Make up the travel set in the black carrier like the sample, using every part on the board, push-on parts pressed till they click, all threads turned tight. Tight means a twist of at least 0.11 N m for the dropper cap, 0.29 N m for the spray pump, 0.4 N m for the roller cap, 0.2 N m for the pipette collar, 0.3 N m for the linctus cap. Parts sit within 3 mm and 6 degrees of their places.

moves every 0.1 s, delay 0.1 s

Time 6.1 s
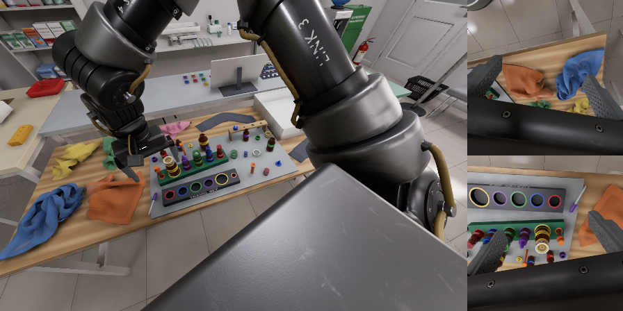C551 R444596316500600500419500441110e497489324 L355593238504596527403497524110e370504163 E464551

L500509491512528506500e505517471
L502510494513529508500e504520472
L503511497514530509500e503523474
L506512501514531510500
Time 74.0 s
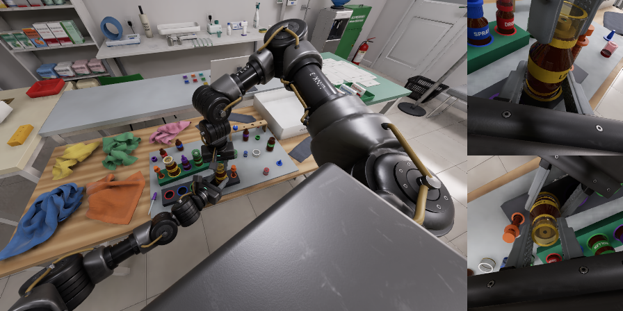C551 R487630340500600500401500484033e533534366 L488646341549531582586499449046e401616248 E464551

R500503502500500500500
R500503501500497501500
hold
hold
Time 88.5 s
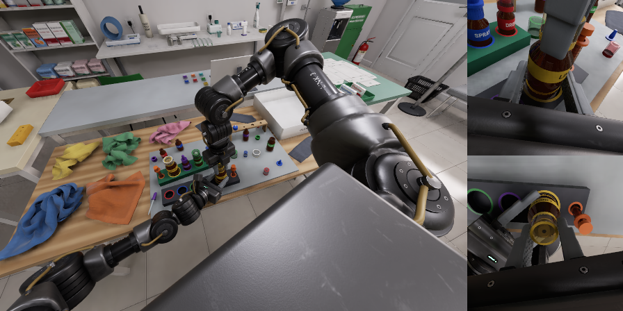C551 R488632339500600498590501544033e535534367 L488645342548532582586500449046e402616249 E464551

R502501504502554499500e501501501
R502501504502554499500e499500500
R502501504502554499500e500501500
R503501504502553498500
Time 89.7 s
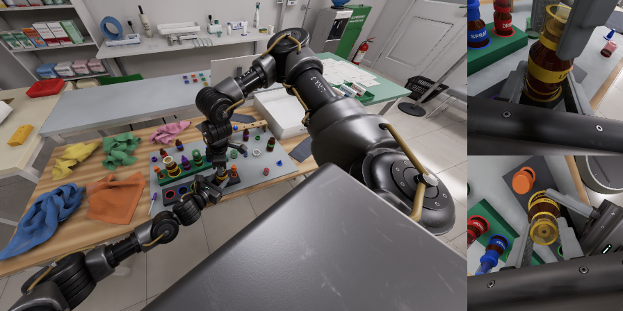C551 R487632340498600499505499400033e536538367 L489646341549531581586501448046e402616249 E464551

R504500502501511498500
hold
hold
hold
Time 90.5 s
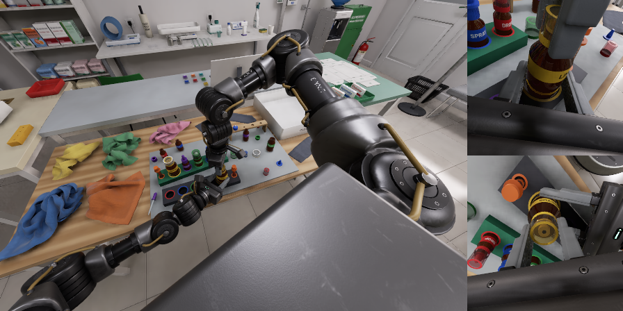C551 R487632340498600499478498402033e536539367 L489646341549531581586501448046e402616249 E464551

R504501501501518498500
R504501501501518498500e497497499
R504501501501518498500
R504501500501517498500
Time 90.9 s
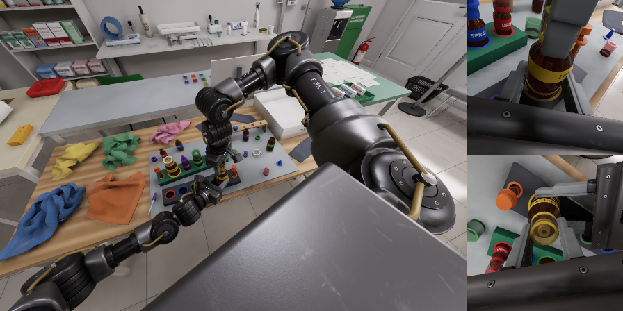C551 R487632340498600499454498411033e536539367 L489646341549531581586501448046e402616249 E464551

R504501500501511498500
hold
hold
R500500500500500500500
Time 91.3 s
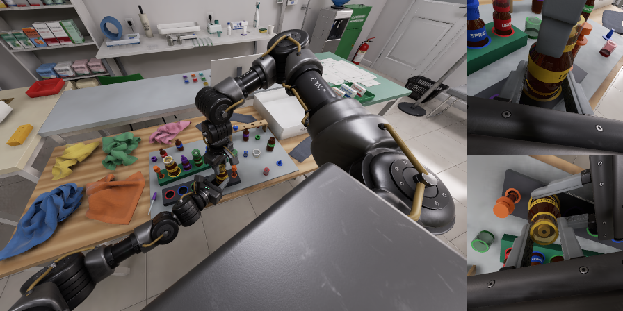C551 R487632340499600499440499420033e536539367 L489645341549531581586501448046e402616249 E464551

hold
hold
hold
R500500500500500500500
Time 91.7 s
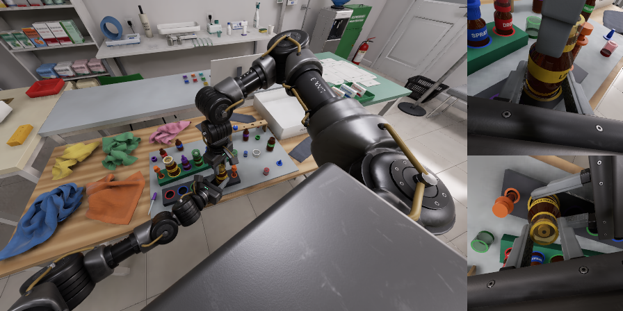C551 R487632340498600499439498420033e536539367 L489645341549531582586501448046e401616249 E464551

hold
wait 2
R500500500500500500510
R500500500500500500508
hold
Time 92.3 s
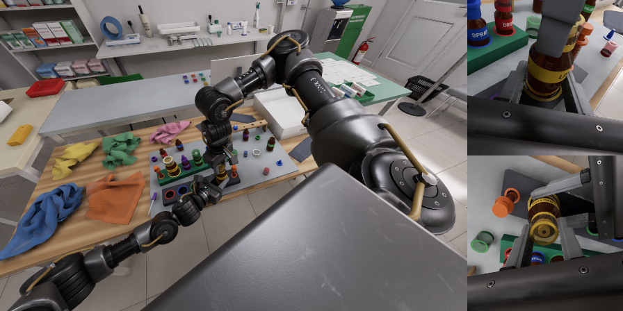C551 R487632340499600499439498421034e536539367 L488645341549531582586500449046e401616249 E464551

hold
hold
R502500499501486499500
R504500500501465498500
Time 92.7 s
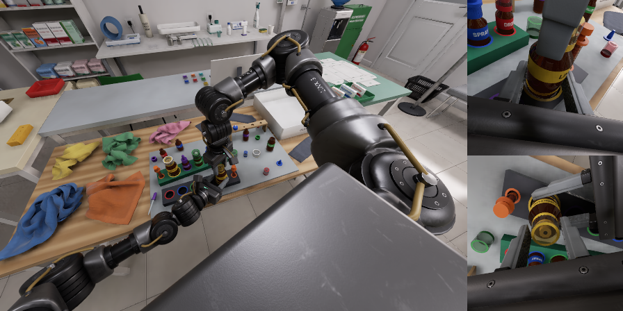C551 R487632340499600499445499417041e536539367 L488645341549531582586500449046e401616248 E464551

R503500500501451499500
R502500500500448500500e499496499
R501500500500448500500
R500500500500448500500
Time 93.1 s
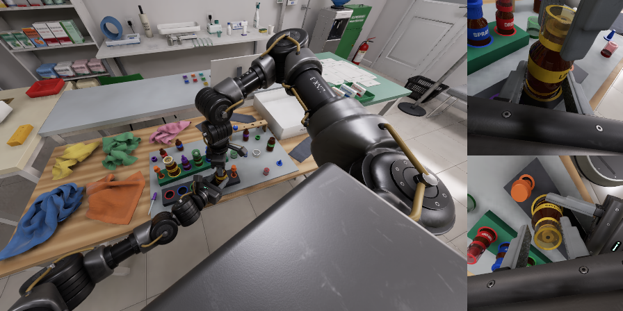C551 R488633340500600500512500401041e535538367 L488646341549531582586500449046e401616248 E464551

R500500500500447500500
R500500500500446500500e498495499
R500499500500447500500
R499499500500447500500
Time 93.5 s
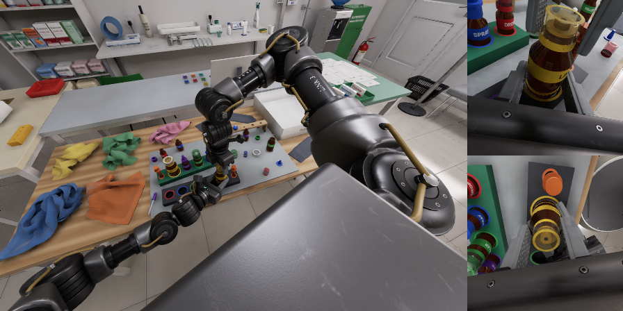C551 R488633340500600500577500436041e535536367 L488646341549531582586500449046e401616248 E464551

R500500499500448500500
R500500500500448500500e500496500
R500500500500447500500
R499500500500447500500
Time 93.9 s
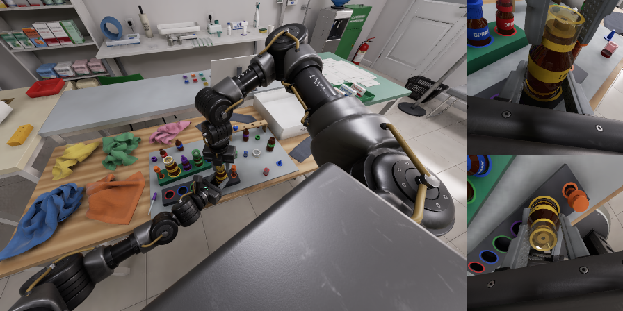C551 R488633340500600500600500496041e535536367 L488646341549531582586500449046e401616248 E464551

R500500499500461500500
R500500500500480500500
hold
hold
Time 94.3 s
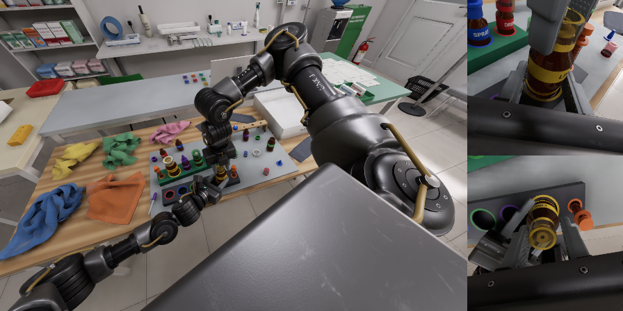C551 R488633340500600500592500540041e534535367 L488646341549531582586500449046e401616248 E464551

R500500500500500500482
hold
hold
R502500501500501500500
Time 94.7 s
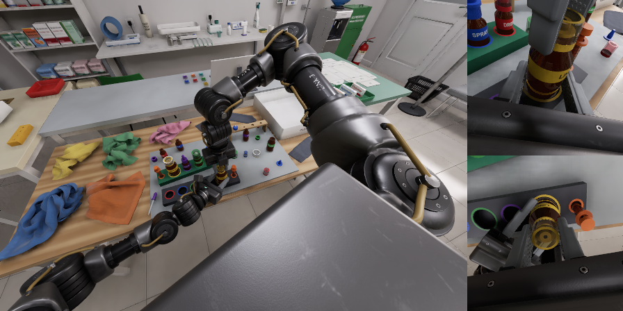C551 R487633340500600500591500540033e534535367 L488646341549531582586500449046e402616249 E464551

Re500496499
hold
hold
hold
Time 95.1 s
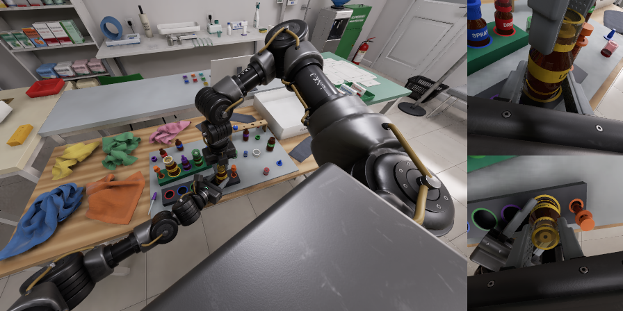C551 R487632340500600500592501540033e534534367 L488645341549532581586500449046e401616249 E464551

R502500500500507499500
R502500500500515499500
R502500500500519499500
R502500500500519500500
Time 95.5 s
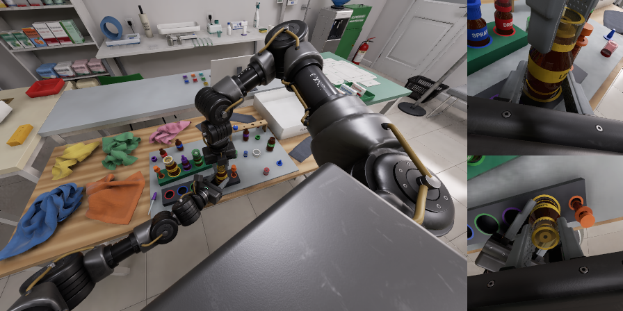C551 R488632340500600499597500525033e534535367 L489645341549532581586500449046e401616249 E464551

R501500501500519500500
R501500501500519499500
R501500501501519499500
R501500500501519500500
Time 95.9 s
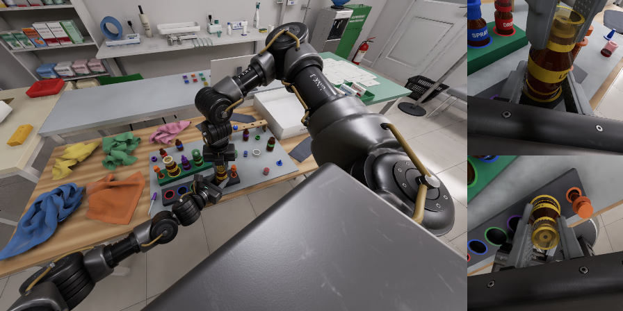C551 R488632340500600499600500499033e535535367 L488645341549532581586500449046e401616249 E464551

R501500500501519500500
R501500501500519500500
R501500501500515500500
R500500500500497500500 L500500500500500500500
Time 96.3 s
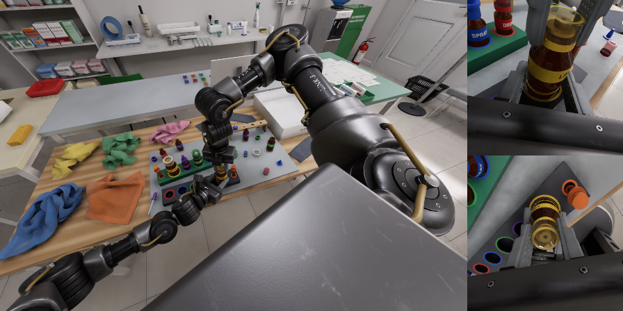C551 R488632340500600499598500478033e535536367 L488645341549532581585500448046e401616249 E464551

hold
hold
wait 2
R500500499500499500512 L500500499500501500510
hold
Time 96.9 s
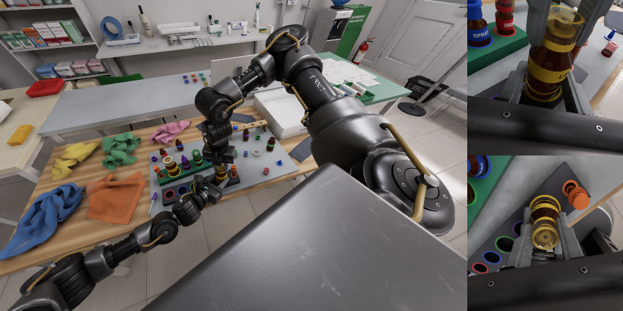C551 R488632340500600499598500482033e535536367 L488645341548531582586501449046e402616249 E464551

hold
R500500500
R500498500
R501487501
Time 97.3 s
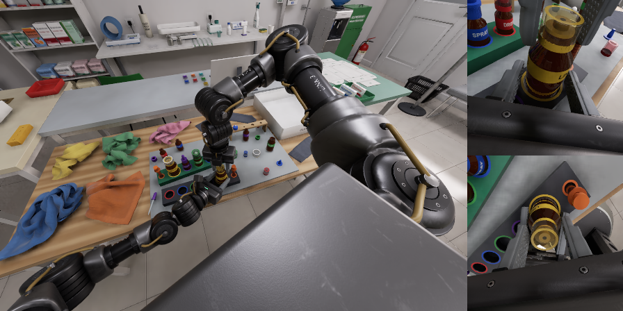C551 R488632340500600499599500483045e535536367 L488645341549531582586501448056e401616249 E464551

R501476501500501500514
R504476505500506500500
R510485509500514500500 L499499498
R519497517500526500500 L495496491
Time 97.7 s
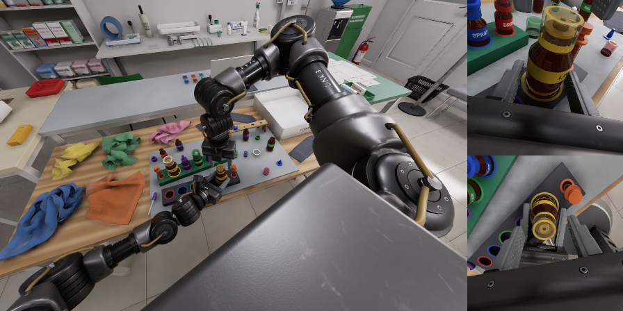C551 R488625341500600500598500480059e538531367 L488645341549531581586501448056e401616249 E464551

R526506525500538500500e534504503 L489493482
R531512530500545499500 L484490474
R532514530500547500500 L482489471
R533515530500547500500 L483489472
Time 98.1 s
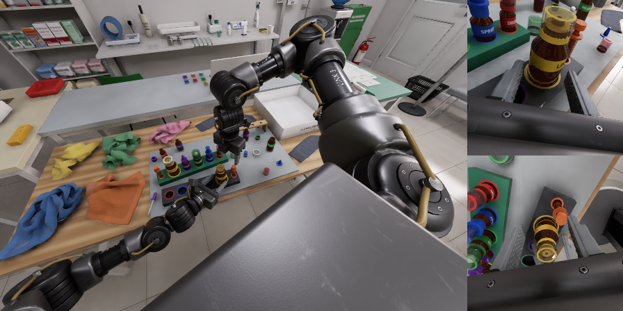C551 R499627352500600499572500431059e555534368 L483642333549531581586501448056e393615241 E464551

R534515532500548500500 L485491476
R534515533501548499500e535511497 L492494486
R533515531501547499500e530509495 L497498495
R532515531501547500500e530510494
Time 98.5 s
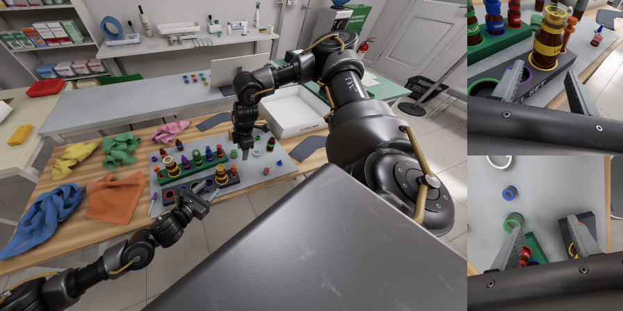C551 R513634365500600500512500401059e569540367 L479639325549531581586501448056e388615236 E464551

R532515531500548500500e529514494
R530514528500545500500e524512494
R526517523500539500500e517511496 Le500498500
R517520516501524500500
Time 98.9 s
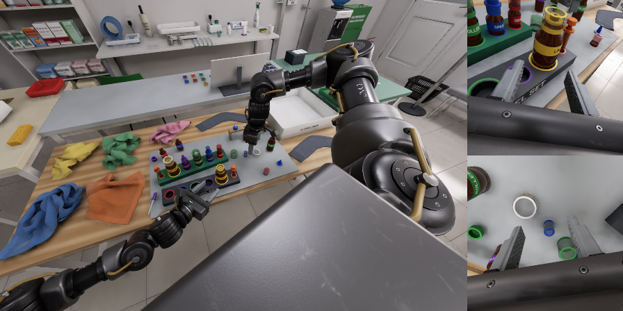C551 R526639377500600500449500414059e580544364 L478638325549531581586501448056e388614236 E464551

R508520509501510500500
R504515503
hold
hold
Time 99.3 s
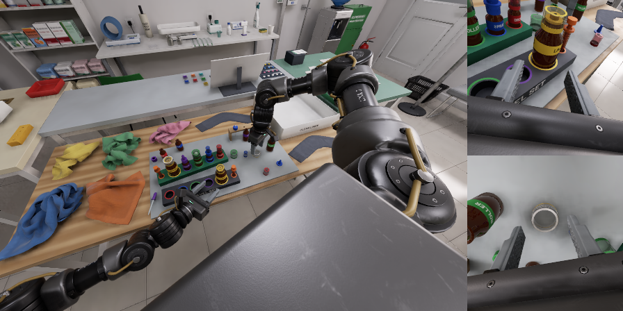C551 R529647380500600500437500423059e580548364 L479639325549531581586501448056e388614236 E464551

R500500499
hold
R500504499
R500511499500501500500
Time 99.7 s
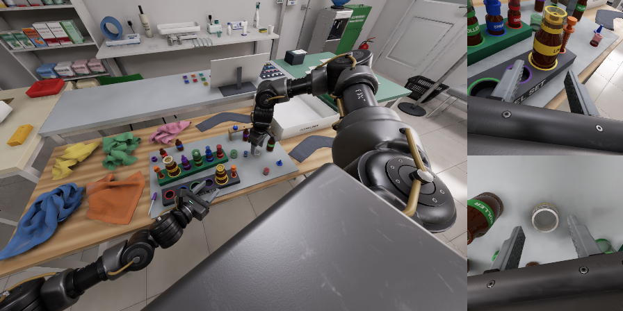C551 R529647380500600500437500422059e580548364 L479639325549531581586501448056e388614236 E464551

R500517499
R500518499
R500514499
R500507500500500500500
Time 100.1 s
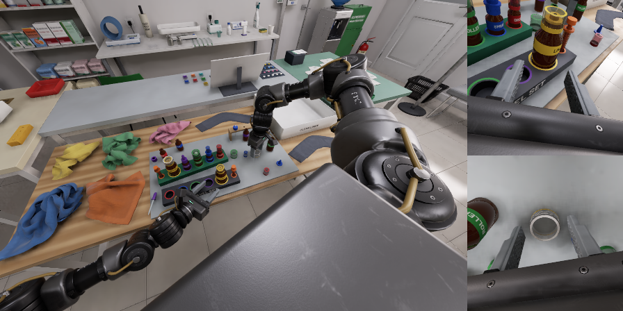C551 R530653380500600500436500423059e579552365 L479639325549531581586501448056e388614236 E464551

hold
R500499500
R500499500500500500471
hold
hold
